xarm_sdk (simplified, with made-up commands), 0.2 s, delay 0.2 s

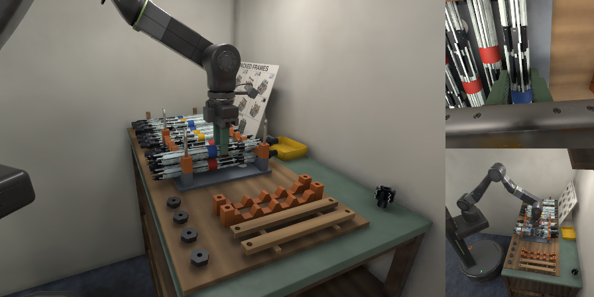R 440 -498 93, 0 0 -100, -70 -72 0, 31. Base. Camera -151 -734 343, 87 34 -37, 37 -93 1
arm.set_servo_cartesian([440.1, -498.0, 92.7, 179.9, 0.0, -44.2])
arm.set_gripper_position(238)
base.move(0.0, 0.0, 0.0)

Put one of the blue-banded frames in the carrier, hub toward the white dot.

arm.set_servo_cartesian([440.7, -497.9, 92.7, 179.9, 0.0, -44.2])
arm.set_gripper_position(354)
